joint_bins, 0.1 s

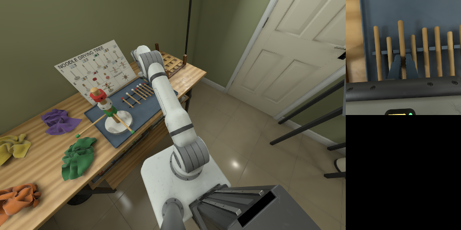R joints 3 63 54 -10 87 -21, 688 -72 42, -41 -16 -90, -36 93 0, 9. Torso joints 505. Base. Camera -14 116 673, 48 -26 -84, -47 -88 0

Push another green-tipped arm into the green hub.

123 124 133 130 129 134 16 128 128 128 128
